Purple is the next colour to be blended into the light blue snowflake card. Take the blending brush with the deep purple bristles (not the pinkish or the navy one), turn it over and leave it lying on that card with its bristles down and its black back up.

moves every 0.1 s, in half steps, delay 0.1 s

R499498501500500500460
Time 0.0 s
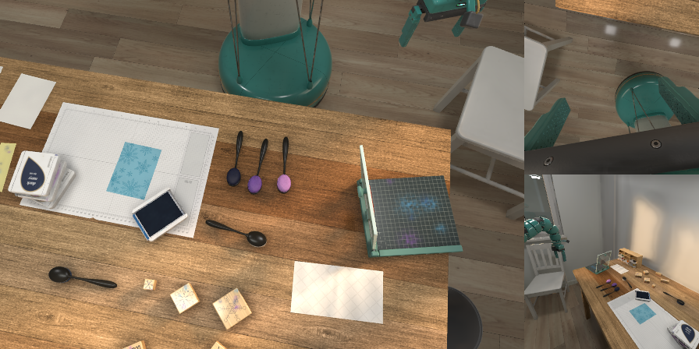C571 R592663387500600500402500478110e566600435

R496502490496498498460
R493508468489496494460
R492508461486496491460
R490506468489498491480
R491506475492500494500
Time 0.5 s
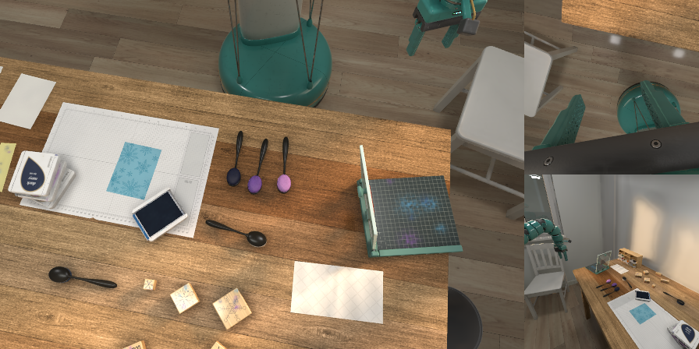C571 R590664380505600493403503476070e563602434

R491506475492500497500
R493506477492500497500
R491506478493498495500
R490504477492500494500
R490504474492500494500
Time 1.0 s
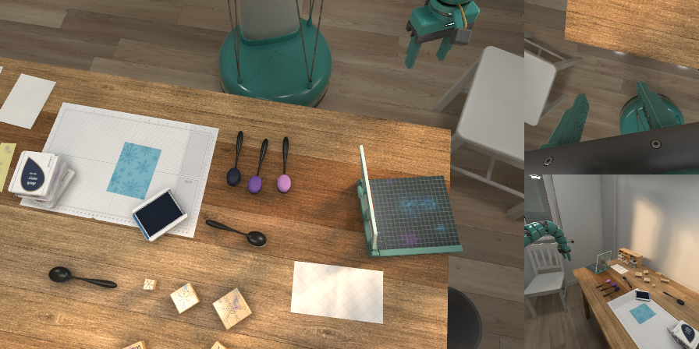C571 R588666373510599486403506476060e560605433

R489506475490500495500
R484510476492500497500e443620449
R479514473489500497500e431612441
R474522475490498498500e425594441
R473524476492498497500e428570449
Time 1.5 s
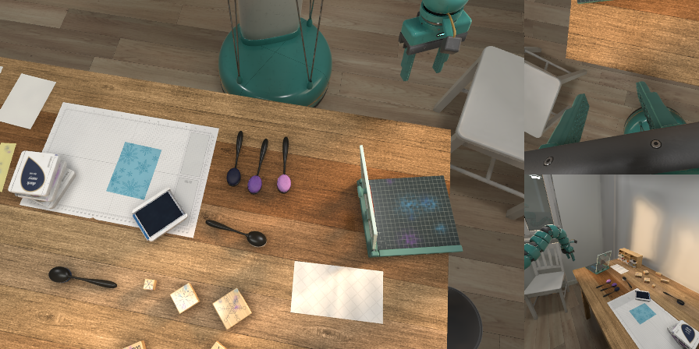C571 R585667366513597479403508477060e554620427

R473520473492500497500e441548461
R465516467490502495500e433542461
R450522465488506495500e412550456
R434526462485510495500e396552456
R422530467486512496500e389552460
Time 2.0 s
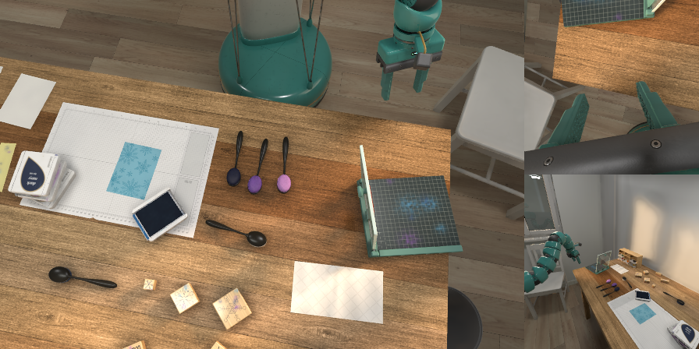C571 R573674357515593467403508479060e529638413

R414532475486512496500e387550464
R409534485486514499500e392552476
R405530493486518502500e401548489
R404528500487520504500
R399530504487520504500
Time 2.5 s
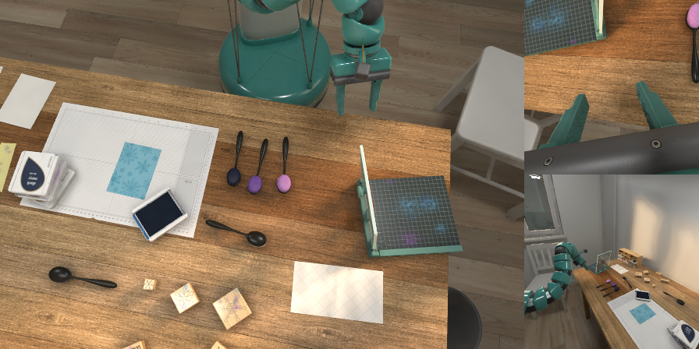C571 R549683353508588453400505492060e502651408

R398528509486520505500
R397528514487520506500e418530522
R399528516485520508500
R399528516484520506500
R399532516483518505500
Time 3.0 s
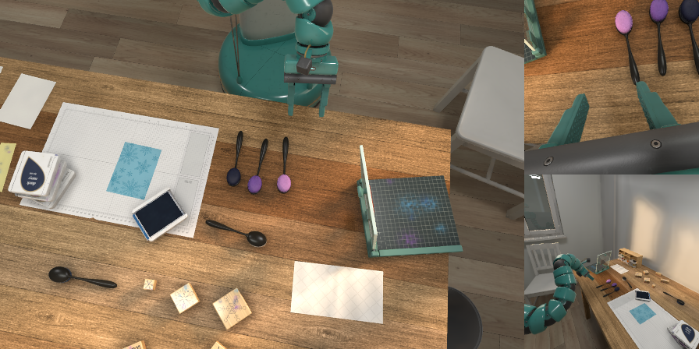C571 R522692357495581442400500509060e479659415

R400530514483516505500e429548550
R415528510484514503500
R440522502489510502500e463536536
R467514500493506501500e479522522
R489502499e493508507
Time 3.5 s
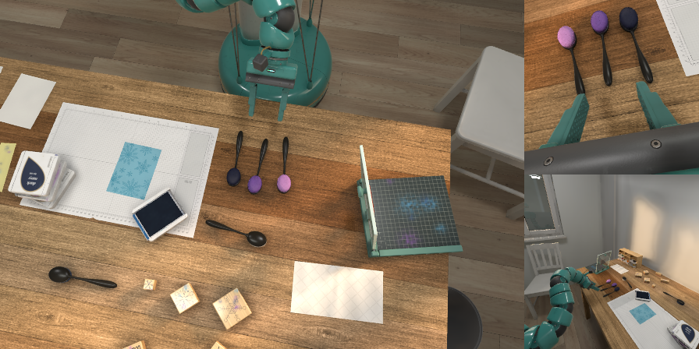C571 R503699359487574434402500519060e466667425

Re499502501
hold
R503498503500500500478
R503508492496500501500e505512503
R506520473489502502500e514526506
R505530461483504505500e522544513
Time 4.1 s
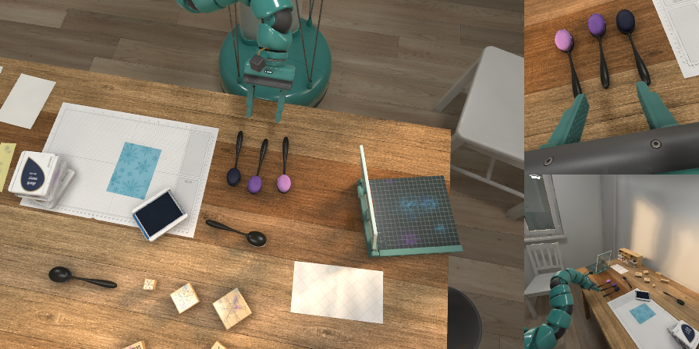C571 R502700357486572432402500520054e466669426

R504536453480504505500e526556514
R501536459483502505500e526560514
R498534467
R498526477496500501500
R499516484
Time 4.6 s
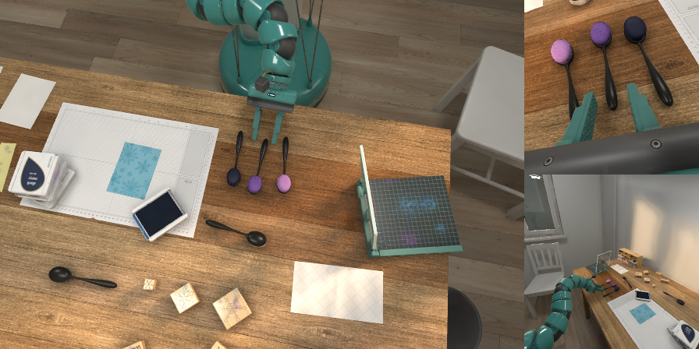C571 R503710346482563424403500523038e472682428

R502508493
R500502497
hold
R500500500500500500473
hold
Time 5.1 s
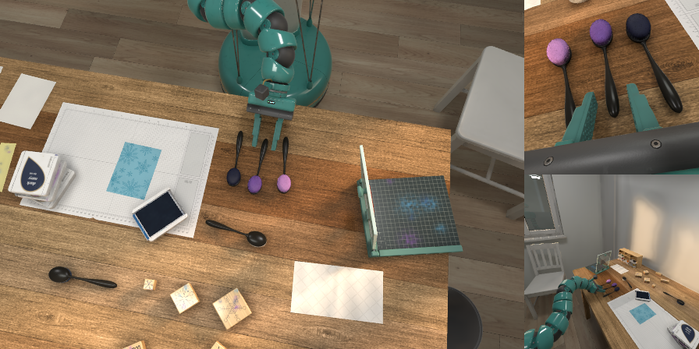C571 R503712345483562423402500522038e472683428

hold
hold
hold
hold
R497500500499500501496
hold
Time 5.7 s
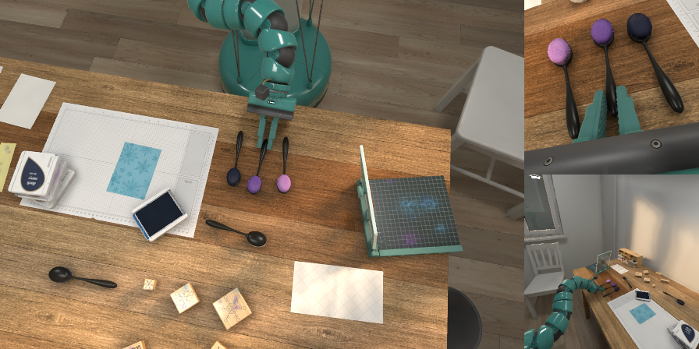C571 R503712344483562423402500522014e472683428

R499500501500502500500
hold
hold
R499486501
R494470500501500501500
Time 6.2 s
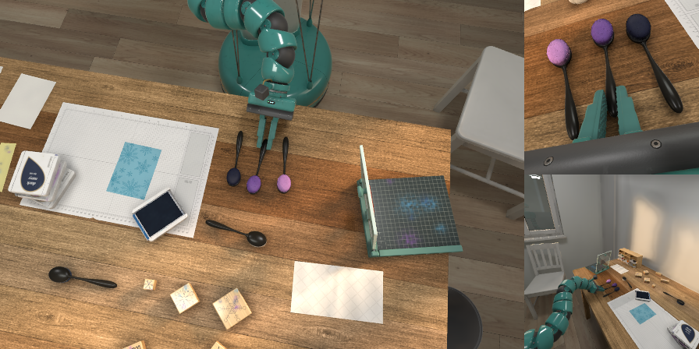C571 R503712344482562423403500522014e472683428

R489452497501496507500
R478440496502490514500e489478488
R461434492504486523500e480470486
R445434487510480532500e466458483
R436438482512474543500e463458482
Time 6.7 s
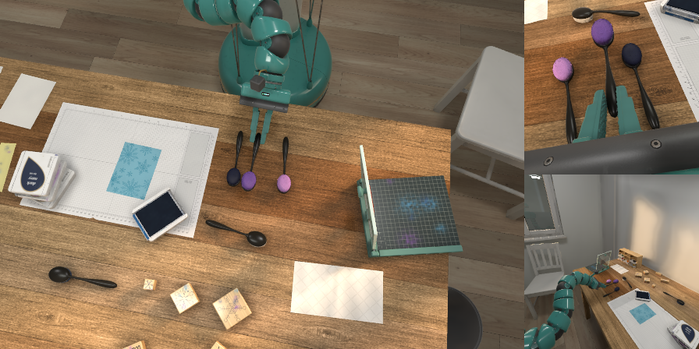C571 R496698343481562424402487514014e467675424

R431444484513470550500e465466485
R429450483517464558500e465470488
R427454482519460563500e465470488
R425460482522458566500e469478490
R423464483525458566500e471482491
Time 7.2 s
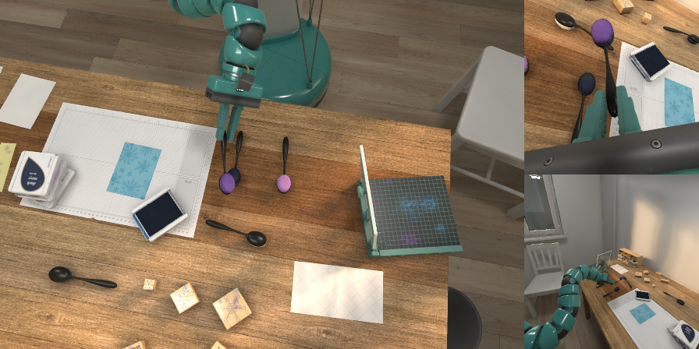C571 R476685337473562426422441479014e458666421

R420468483526458565500e471484491
R417470483526458565500e471486491
R416474484526460565500e473492494
R416478484529460565500e476494492
R416482481531458564500e475496493
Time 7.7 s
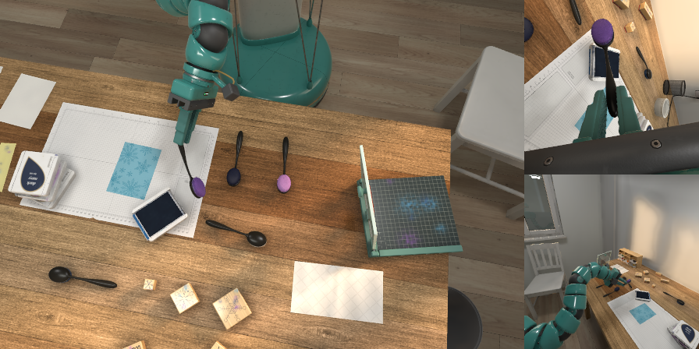C571 R454677332464561429482421441014e450663418

R413486481531458564500e475500493
R412492482532460565500e480506496
R413496484533460564500e482506495
R419502484535460563500
R423510486535462563500
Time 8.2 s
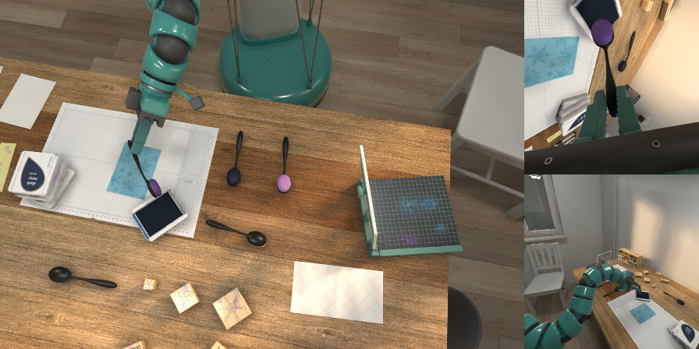C571 R433675327457559432542446427014e446663417

R437516490531466555500
R451516493529472547500
R466514495521480535500
R482510498514486525500
R492504500
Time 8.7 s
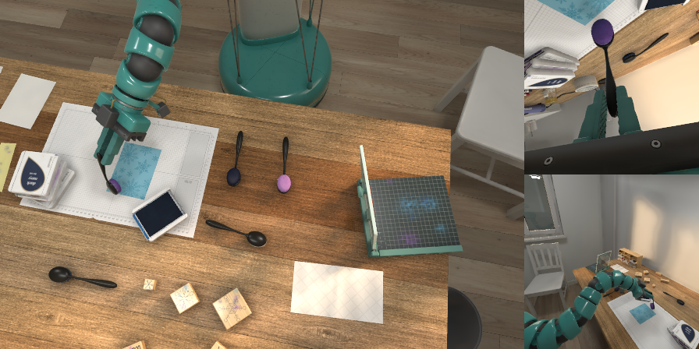C571 R416680323449555434577496436014e443662418

R499498501501498504500
Re507544483
hold
hold
R501494501
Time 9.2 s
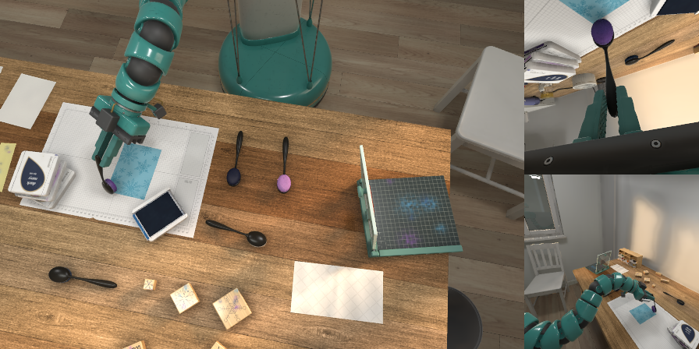C571 R416681323448555434579500438014e444667416

hold
R501498504
hold
R504502504500500500509
R507510507
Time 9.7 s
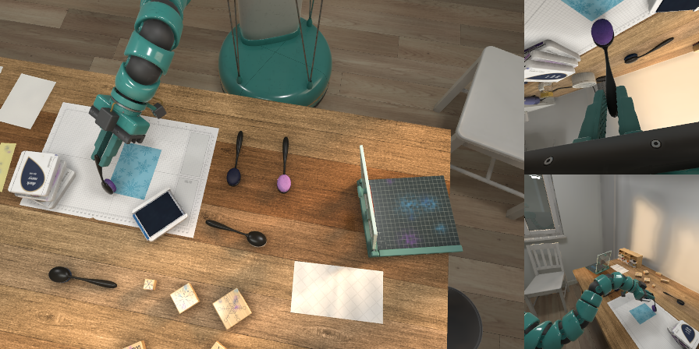C571 R415681323448555434578500438014e444667416

R511514515
R517512522
R525512531
R532520541
R536530546
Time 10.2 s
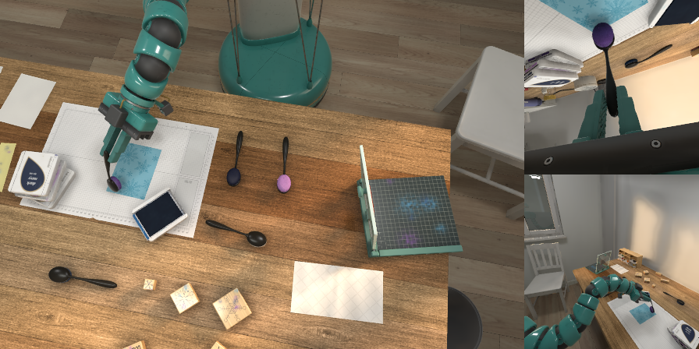C571 R420685329448554434578500438014e443671422

R536538546
R535544542501500499500
R529552538
R527552533501500499509
R524556530
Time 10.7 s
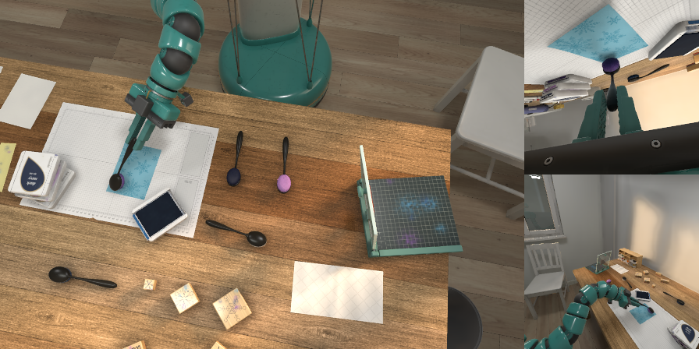C571 R428696339448554434578500438015e445680432

R519556524501500499500
R515550516
R511540512501500499500
R507528507
R504514504
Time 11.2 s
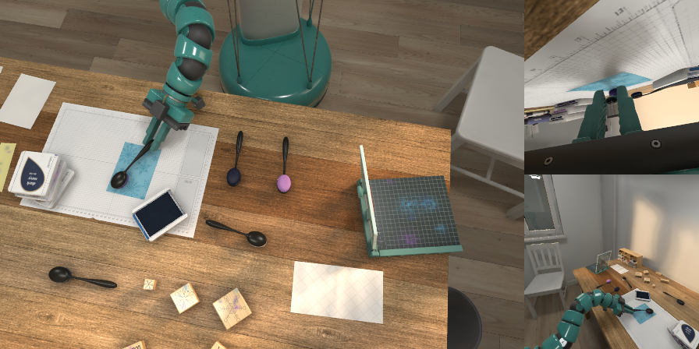C571 R432709344448556435578500438015e446685436

hold
hold
hold
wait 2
R503494503
hold
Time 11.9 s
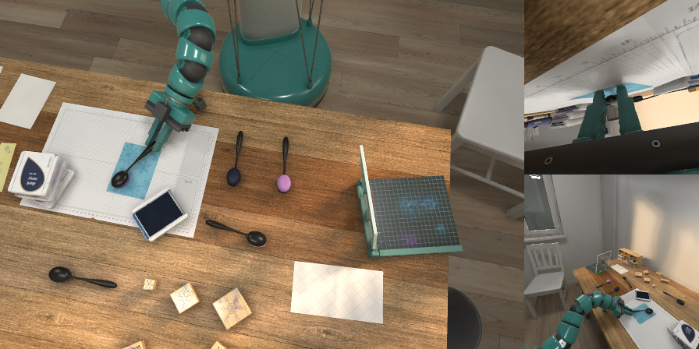C571 R432711344449556435578500438015e447686437

hold
hold
R501496501500500500515
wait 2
R501498501
R503488503500500500520
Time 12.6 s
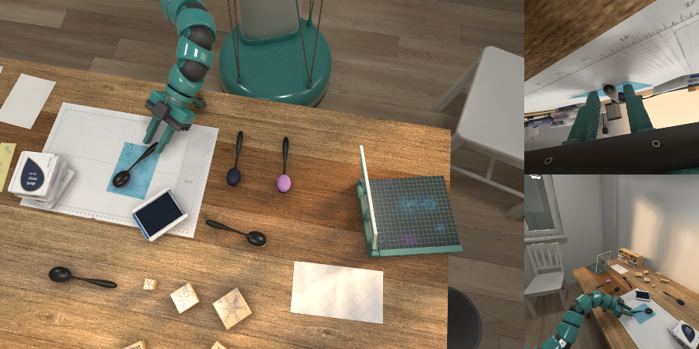C571 R432711344449556435578500438030e447686437

R504470504e500492494
R508448509504500496500e498478486
R511424515512500492500
R512420516516500488500
R512432513519502485500
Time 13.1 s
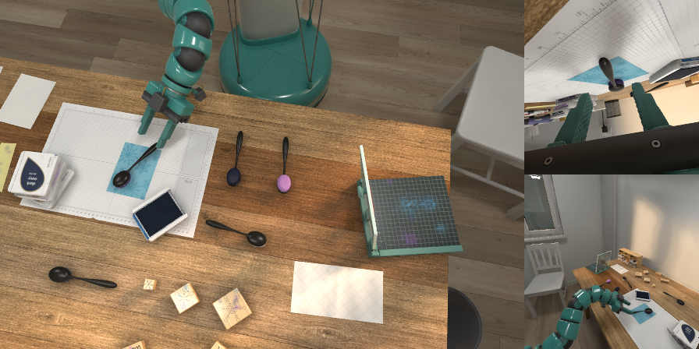C571 R434700346450560437578500438050e446681434

R507456510516502488500e491456465
R504476504e491474484
hold
R503498503500500500500
hold
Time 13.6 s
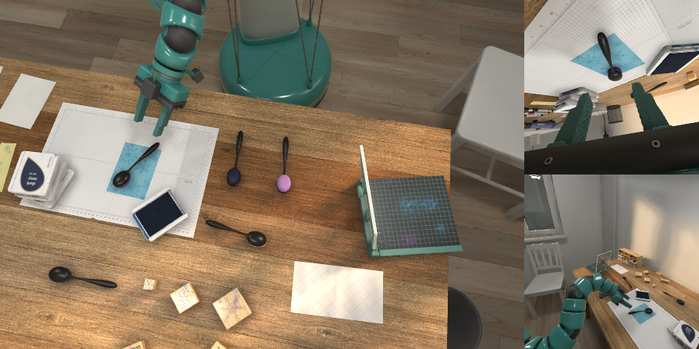C571 R435690348455569444578500438050e444672427

hold
hold
R501498501
hold
hold
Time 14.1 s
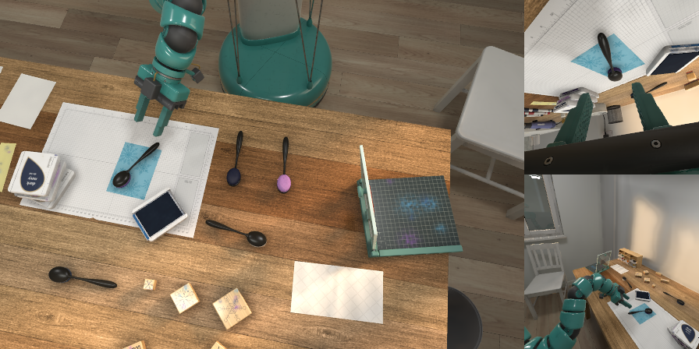C571 R435690348455569444578500438050e444672427

hold
hold
hold
hold
hold
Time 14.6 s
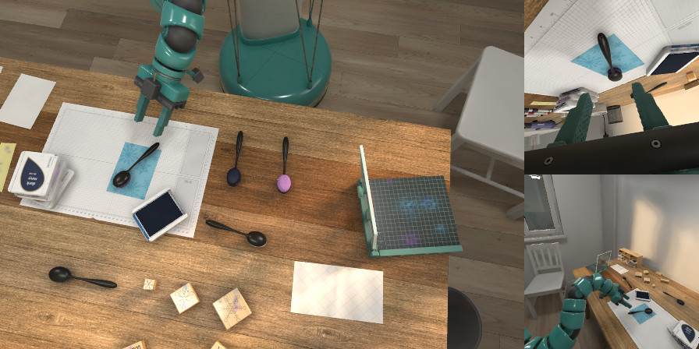C571 R435690348455569444578500438050e444672427

done
